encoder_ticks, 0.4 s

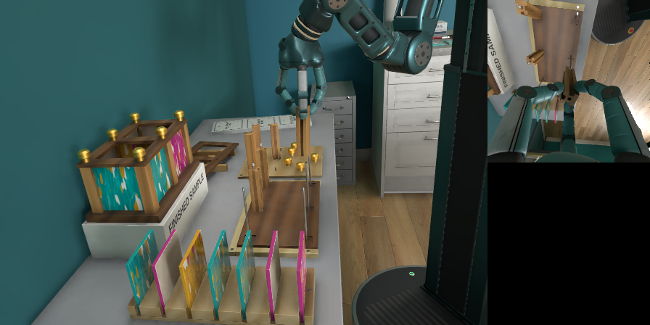R joints -10 13 119 -35 -107 -130, 458 16 263, 6 7 -100, -56 83 2, 22, tips 0 -17 152, 18 10 152, -18 11 152. Torso joints 833. Base. Camera 853 766 525, -29 -87 -40, -93 36 -11
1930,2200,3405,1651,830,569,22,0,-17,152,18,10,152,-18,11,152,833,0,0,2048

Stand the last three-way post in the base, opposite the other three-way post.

1904,2206,3371,1654,863,491,7,0,-14,150,4,7,146,-4,7,146,833,0,0,2048
